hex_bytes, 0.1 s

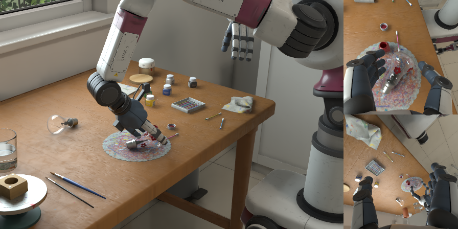R 206 481 1549, -12 98 -17, 24 -14 -96, 126, tips 0 -75 145, 23 74 147, 0 74 147, -23 74 147. L -32 672 1348, 51 74 43, 65 0 -76, 75, tips 0 50 145, 23 -43 147, 0 -43 147, -23 -43 147. Camera 717, 2 41 91, 100 -4 0

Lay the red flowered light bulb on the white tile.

8007FF8008008008000008008008008008008008008008008008008007FD7FE8138008008008778007D4801800830800800830800800830800
